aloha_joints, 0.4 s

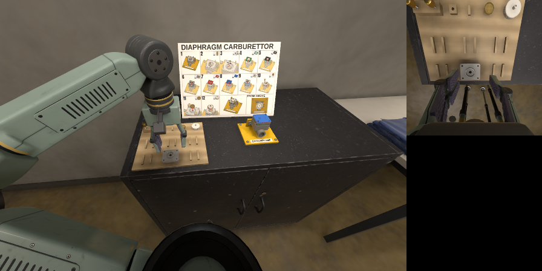R joints -84 106 61 124 59 103 127, 547 95 81, 1 -1 -100, 8 -100 1, 64. Torso joints 590. Camera 237 -1 422, 71 -1 -71, -2 -100 0
[-1.461, 1.852, 1.057, 2.168, 1.033, 1.796, 2.211, 0.53, 0.590]

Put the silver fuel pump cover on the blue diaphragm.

[-1.515, 1.863, 1.117, 2.207, 1.060, 1.734, 2.249, 0.53, 0.591]
